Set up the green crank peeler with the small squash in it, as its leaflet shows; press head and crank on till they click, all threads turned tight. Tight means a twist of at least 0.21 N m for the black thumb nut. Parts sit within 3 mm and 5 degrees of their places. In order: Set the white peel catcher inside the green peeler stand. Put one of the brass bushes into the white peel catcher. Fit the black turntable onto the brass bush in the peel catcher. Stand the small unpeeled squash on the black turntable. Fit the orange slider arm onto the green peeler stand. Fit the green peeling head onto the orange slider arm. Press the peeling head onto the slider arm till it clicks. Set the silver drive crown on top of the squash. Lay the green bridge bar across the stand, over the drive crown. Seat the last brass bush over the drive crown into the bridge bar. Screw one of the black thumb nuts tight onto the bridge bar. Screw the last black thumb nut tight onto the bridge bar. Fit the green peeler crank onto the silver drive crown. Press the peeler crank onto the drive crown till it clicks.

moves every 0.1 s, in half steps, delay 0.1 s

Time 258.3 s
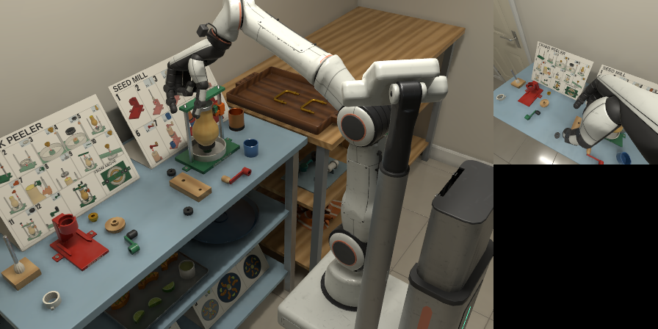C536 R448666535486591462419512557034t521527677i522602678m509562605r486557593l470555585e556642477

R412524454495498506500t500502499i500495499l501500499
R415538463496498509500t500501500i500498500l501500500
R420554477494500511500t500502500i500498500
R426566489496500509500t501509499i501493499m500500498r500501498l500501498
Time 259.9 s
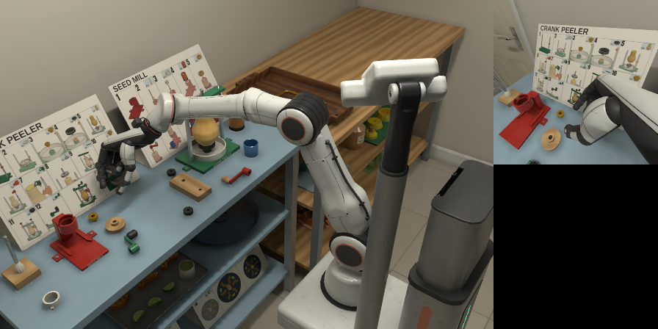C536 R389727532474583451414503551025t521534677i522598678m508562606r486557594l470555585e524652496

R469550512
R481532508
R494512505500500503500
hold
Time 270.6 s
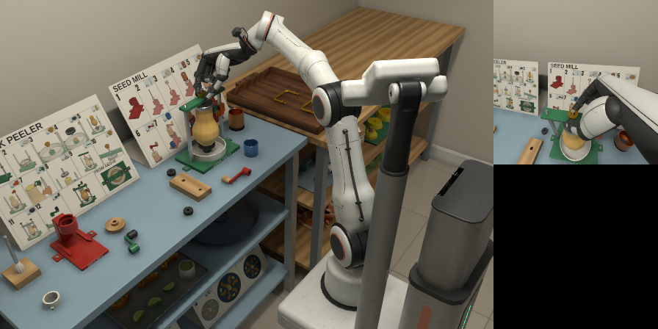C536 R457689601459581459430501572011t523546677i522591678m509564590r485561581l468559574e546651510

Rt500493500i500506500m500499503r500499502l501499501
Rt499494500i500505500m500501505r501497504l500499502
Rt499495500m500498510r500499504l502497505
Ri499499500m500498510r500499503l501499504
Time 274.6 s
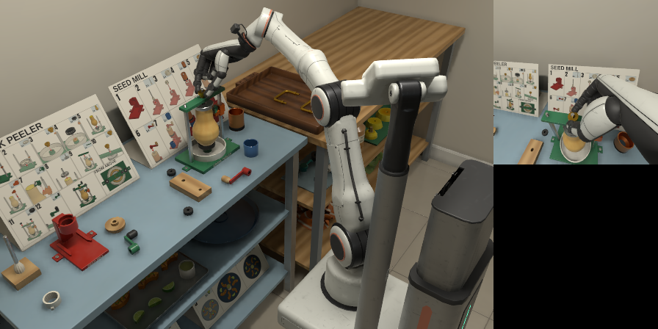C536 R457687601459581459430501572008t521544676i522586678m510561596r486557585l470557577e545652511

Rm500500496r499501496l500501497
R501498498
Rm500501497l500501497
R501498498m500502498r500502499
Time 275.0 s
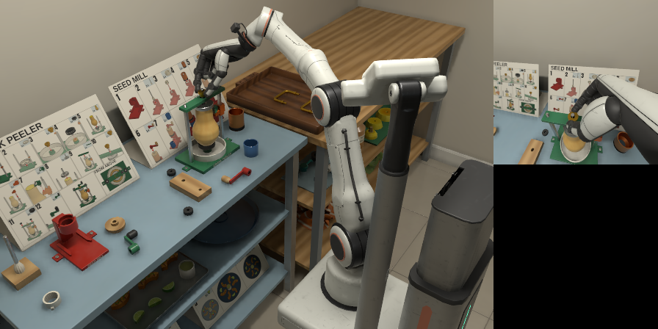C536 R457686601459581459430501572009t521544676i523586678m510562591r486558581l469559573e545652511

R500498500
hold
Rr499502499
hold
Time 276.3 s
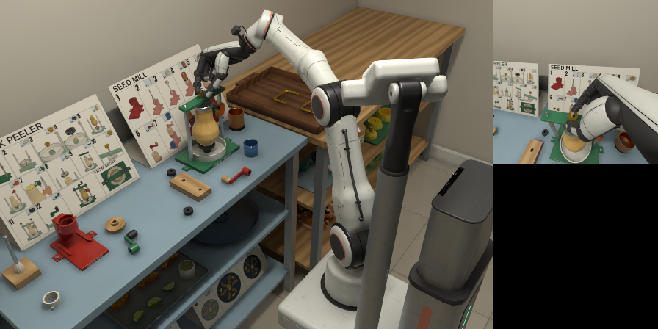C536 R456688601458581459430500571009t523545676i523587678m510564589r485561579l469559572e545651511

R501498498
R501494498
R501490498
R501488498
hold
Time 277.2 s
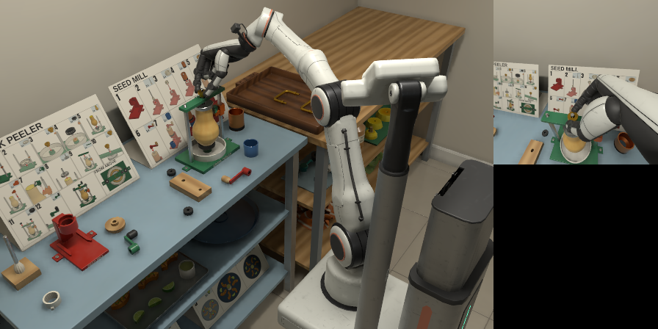C536 R456687601458581459430500571010t523544677i523586678m510564589r485561579l469559572e545652511

R503510500502500501500
R501508498
hold
hold
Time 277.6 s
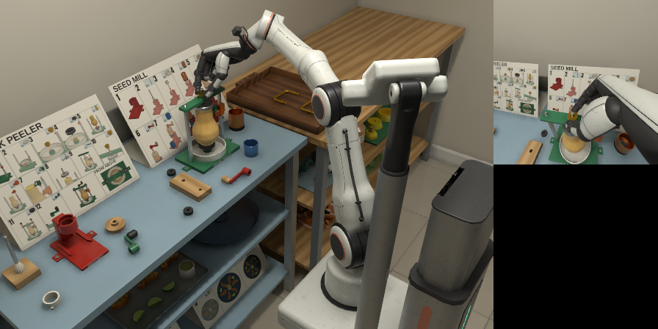C536 R457688601458581460430499571010t524544677i523586678m510564589r485561579l469559572e546651510

Rt499512497
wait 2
R501500498
R501496498
R501492498
R501490498
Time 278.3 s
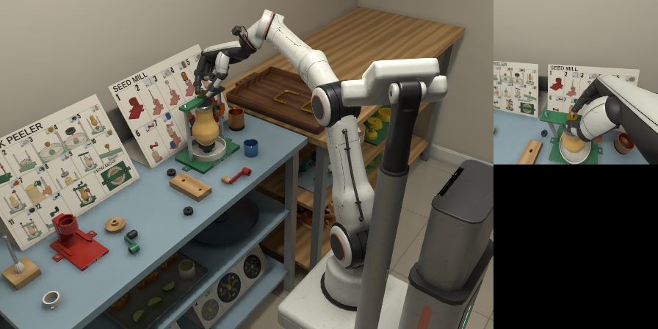C536 R457688601458581460430499571010t523544677i523586678m510564589r485561579l469559572e546651511

hold
hold
R501496498
hold
R502498497
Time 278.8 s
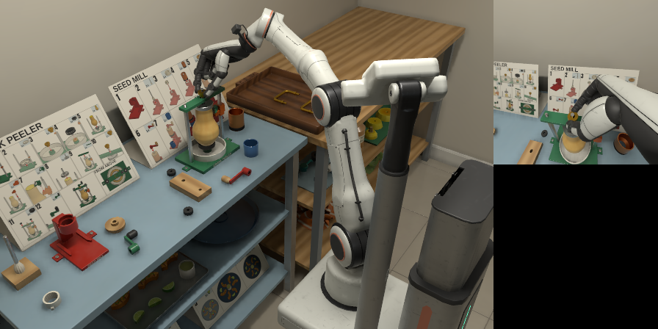C536 R457687602458581460430499571010t522544677i523586678m510564589r485561579l469559572e546651511

R502502497502500501500
R502506497
R502506497502500501500
R502506497
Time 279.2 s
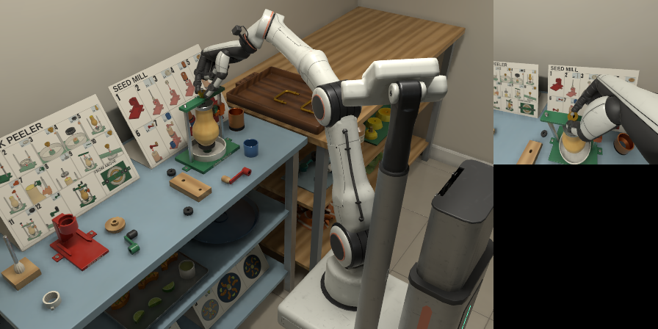C536 R457688601458581460430499571010t522544677i523586678m510564589r485561579l469559572e546651510

hold
hold
R501498498
R501492498
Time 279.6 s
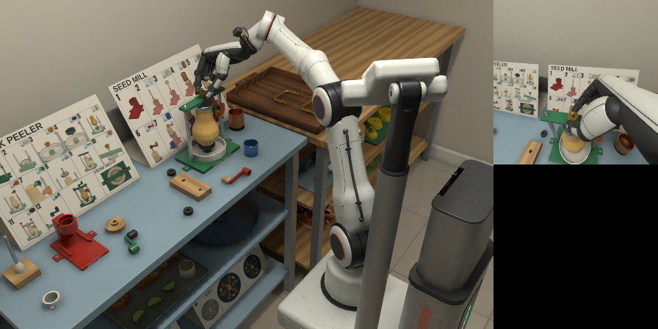C536 R457688601457581460430498571009t522544677i523586678m510564589r485561579l469559572e546651510

R500490497
R497488498
Rt502513497i501488497
hold
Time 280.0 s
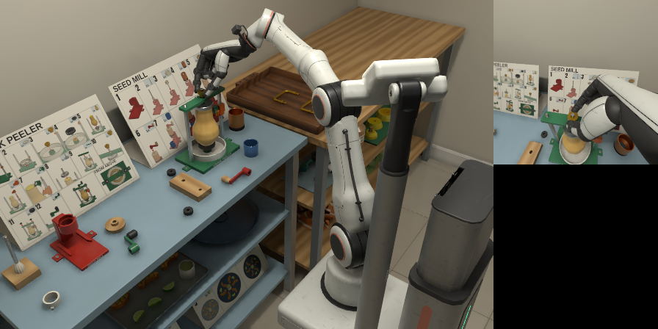C536 R456686601457581460430498571010t522544677i523586678m510564589r485561579l469559572e546651510

hold
hold
R504502498
R504508498502500501500
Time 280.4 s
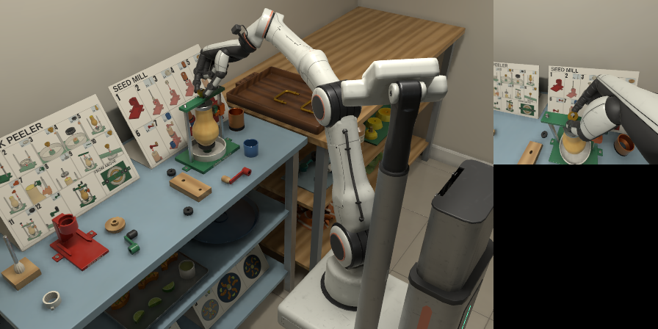C536 R456686601457581460430498571009t522545677i522587679m510564589r485561579l469559572e546651510

R502510497
R501506498
R501502498
hold
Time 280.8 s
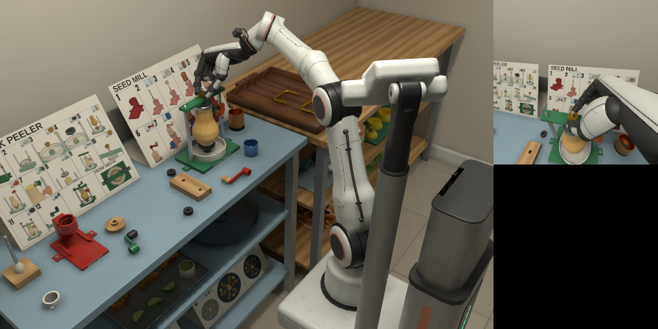C536 R456688601457581461430497571009t522545677i522587679m510564589r485561579l469559572e546651509

hold
hold
R501502498
R501504498t501509498i502490497
R501504498t500503499i500497499
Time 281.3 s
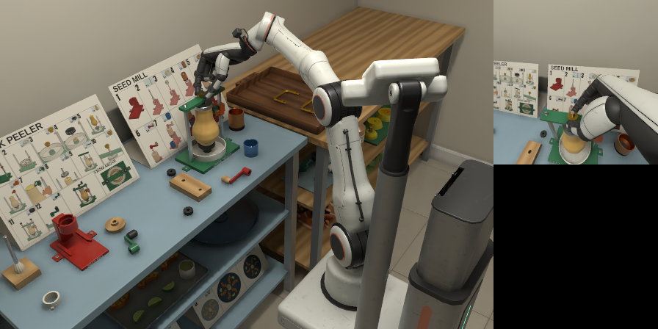C536 R456689601457581461430497571009t522545677i522587679m510564589r485561579l469559572e546651509

Rt500499500i500501500
hold
Rt500498500i500502500
Rt499498500i499502500
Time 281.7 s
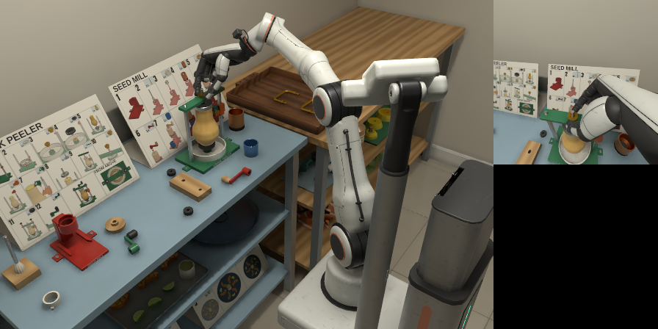C536 R456689601457581461430497571012t523544677i522589679m510564589r485561579l469559572e546651509

Rt499495500i499506500m500499502r500499502l500499502
Rt498495500i499505499m500500503r500500505
Ri500503499m499498510r500497508l501497507
Rt499500500i500500499m499499507r500499504l501498505
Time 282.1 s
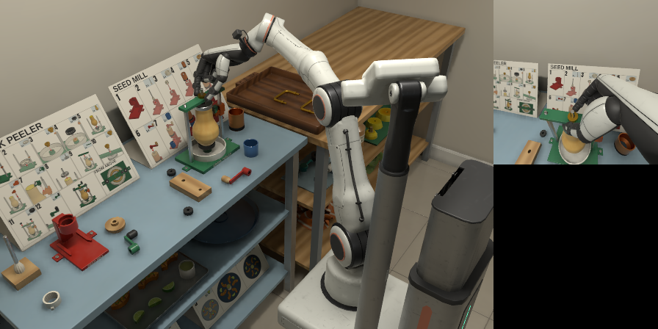C536 R456690601457581461430497571018t522539677i521594679m510563591r486560582l469558573e546651509

R502494497t500499500i500502500m499499510r500496506l502497505
R502484497t500498500i500502500m500500507r500498507l501499506
R504472501m500500507
R511460508r500500503l500501504
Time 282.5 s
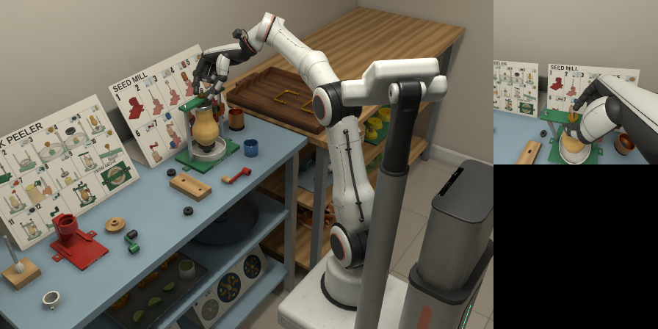C536 R456689601457581461430497571021t521537677i521597678m509561602r486557590l470555581e546651509

R518454516r500500501
R521460518m500501501
R519474514
R512488507
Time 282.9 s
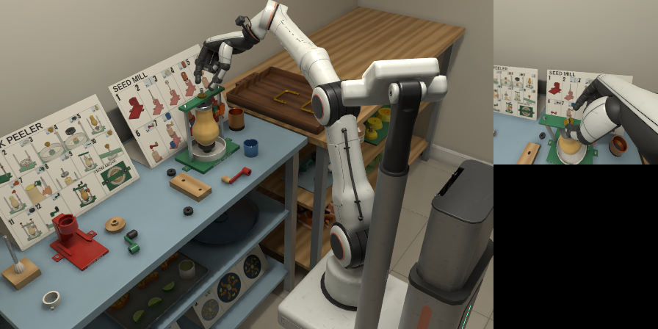C536 R460680605457582461430497571022t521536677i521598678m509561605r486557593l470556584e546652513

R504494501
hold
hold
hold
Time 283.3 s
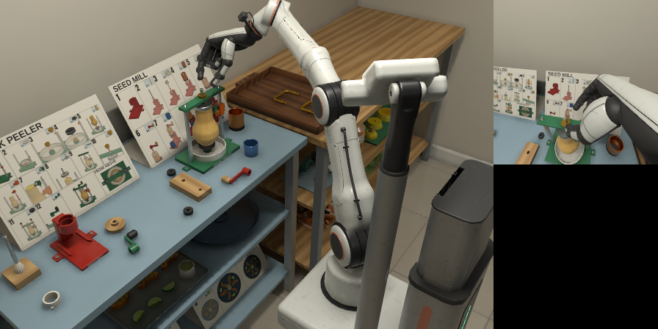C536 R461679606457581461430497571023t521536677i521598678m509562605r486557594l470556585e546653514

Rt500494501i500507502m499500506
Rt500479503i502520503m498507532
Rt500462501i506537501m498539561
Rt501457498i506540498m498572563
Rt501469495i509529496m500576537
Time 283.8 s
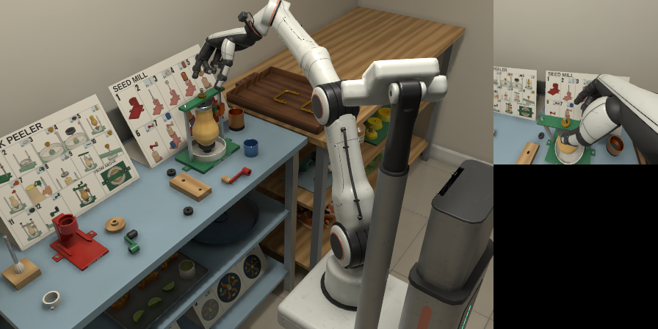C536 R461679606457581461430497571075t521508679i525627681m507581656r486557594l470556585e546653514

Ri507515497m502546509
Rt500494499i505505499m502522500
hold
hold
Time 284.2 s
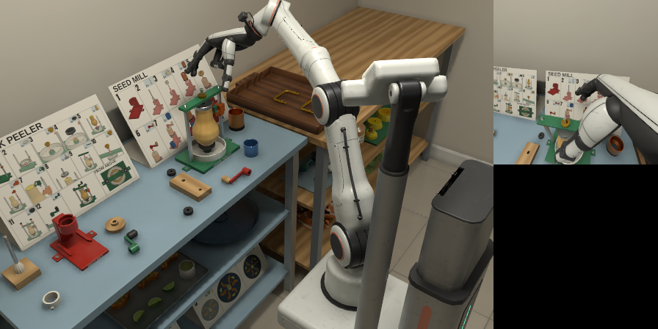C536 R461679606457581461430497571136t521483675i533649677m508646678r486557594l470556585e546653514

R501498486501496498500t500512502i500495501m501491500
R502496471502492497500t500516502i500490501m501488500
R501496446506488495500i500487501m500488500
R503496422509482494500i500489500m500489500
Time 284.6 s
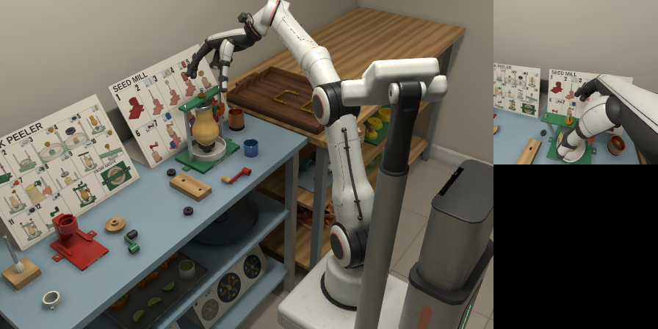C536 R461679602460583460427498569123t522495676i533641678m509639678r486557594l470556585e546652513

R503494407510476493500i500489500m500488500
R503496400509474492500i500490500m500488500
R500500394512474491500t499501498i500489500m500488500
R500506394512472491500t499508499i500489500m500488500
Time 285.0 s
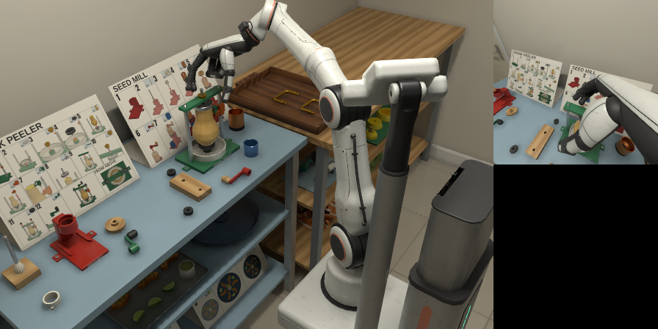C536 R462679581471587461417496555104t522500677i533626678m509624678r486557594l470556585e549647500

R493520400512470491500t500511500i500489500m500488500
R487536408512468491500t500511500i500489500m500488500
R479552414513468492500t500512500i500489500m500488500
R475562426514470495500t500511500i500488500m500488500
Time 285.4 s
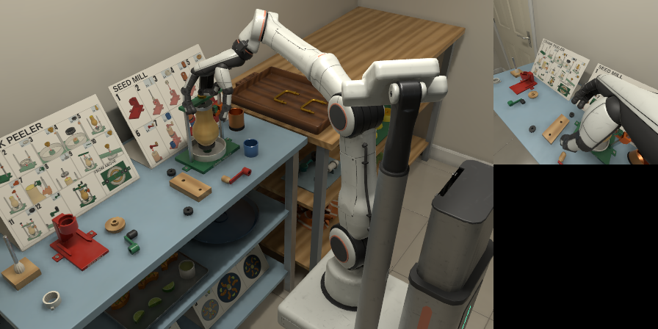C536 R460685560484593466406497535077t521512677i533612678m509609678r486557594l470556585e552643487

R473572437512472497500t500511500i500487500m500495500
R470580447511474498500t500511500i500494500m500495500
R466586452511474498500t500511500i500495500m500497500
R467586455511474498500t500511500
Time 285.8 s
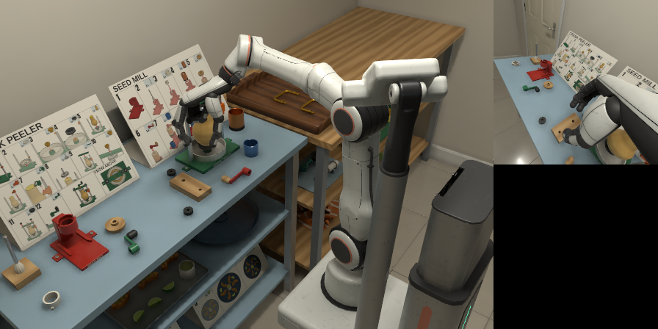C536 R454702548493596473401497514052t521526677i533599678m509600678r486557594l470556585e553643482

R468584456513476500500t500501499i500496499m500498499
R468586456513476500500t500504499i500496499m500496499r500501497l501500498
R471578458511478498500t500503500i501500500m500499500r500501500l501500500
R475568464510480500500t500505500i500499500m500499500
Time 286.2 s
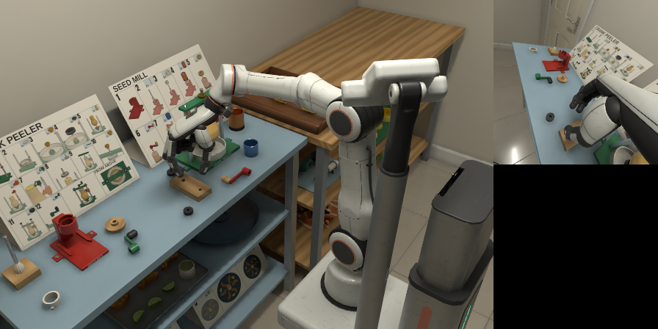C536 R447721538500598481400499494042t521533676i533595678m509596677r486557592l470556584e551643483

R482550474509486502500t501508499i500497499m500498499r500500497l500500497
R489530484504492501500t500499500i500501500m500501500r500500501l500500501
R498512493t500499501
Rr500500503l500500502
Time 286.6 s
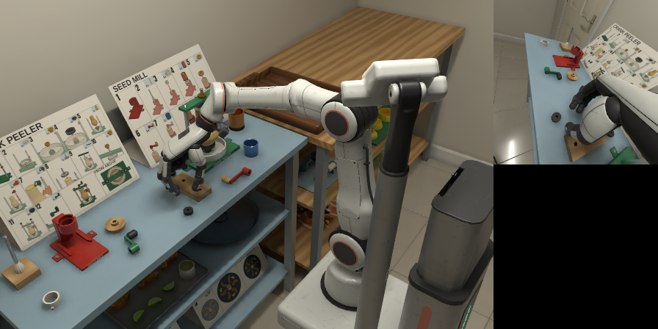C536 R444731533502599486401500485036t522538676i534595677m509595677r486557592l470556583e548643484

hold
hold
R500498500
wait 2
R500498503
